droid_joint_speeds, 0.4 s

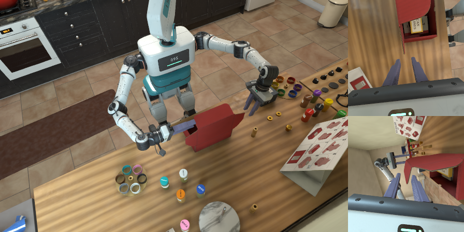R joints 72 39 -56 59 -32 77 31, 585 -111 260, 0 100 -9, -32 -8 -95, 36. L joints 104 22 -86 38 -77 103 -70, 615 220 201, -1 -20 -98, -100 0 1, 36. Torso joints 255. Base. Camera 1149 -398 1166, -57 20 -80, 42 90 -7

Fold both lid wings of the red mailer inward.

[0.42, -0.08, -0.04, -0.43, -0.53, 0.58, -1.04, 0.72, 0.00, 0.00, 0.00, 0.00, 0.00, 0.00, 0.00, 0.72, 0.000, 0.000, 0.000, 0.000]
